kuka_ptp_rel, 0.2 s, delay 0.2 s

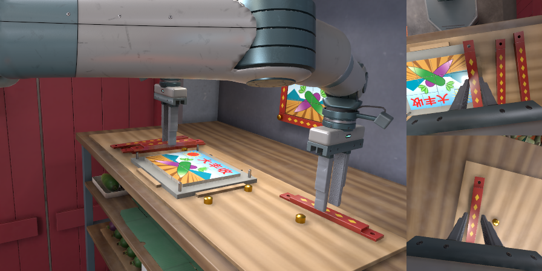R joints 94 30 -106 63 -80 78 112, 762 -287 41, 0 0 -100, -99 -16 0, 40. L joints 100 39 -106 106 94 -78 -110, 592 200 70, 0 0 -100, -8 100 0, 29. Torso joints 633. Base. Camera 190 -777 350, 46 86 -24, 89 -46 4

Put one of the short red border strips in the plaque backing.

L: PTP_REL {A1 -0.37, A2 -0.06, A3 -0.05, A4 -0.14, A5 -0.25, A6 0.17, A7 -0.54}
L: GRIP(0.0)
